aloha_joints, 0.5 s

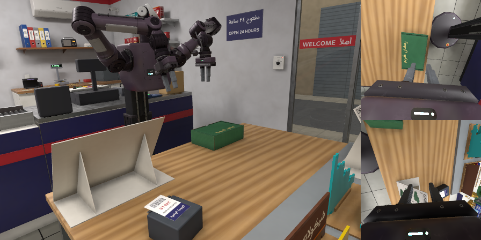R joints 139 44 -117 121 -74 14 74, 476 -171 369, 34 0 -94, 94 0 34, 42. L joints 146 43 -120 127 -76 38 78, 369 168 368, 0 0 -100, -100 0 0, 28. Torso joints 772. Base. Camera 1281 -836 493, -73 64 -25, 67 74 -5
[2.555, 0.758, -2.090, 2.224, -1.321, 0.662, 1.365, 0.25, 2.419, 0.761, -2.048, 2.104, -1.283, 0.243, 1.292, 0.38, 0.772, 0.000, 0.000, 0.000]

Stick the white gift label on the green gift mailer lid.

[2.559, 0.767, -2.091, 2.231, -1.323, 0.661, 1.363, 0.25, 2.421, 0.757, -2.045, 2.109, -1.285, 0.245, 1.299, 0.38, 0.772, 0.044, -0.114, 0.010]
